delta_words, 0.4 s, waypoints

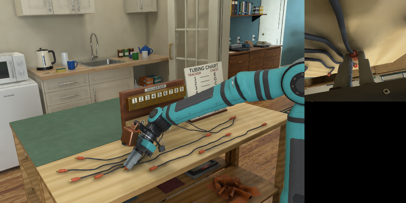R -118 551 927, -61 67 -42, 57 0 -82, 12. Base. Camera 568, -1 30 95, 100 4 0

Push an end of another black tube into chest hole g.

R left 12 up 144 away 6 tipnear 1 cw 19 tipleft 2 close 12 B500500500
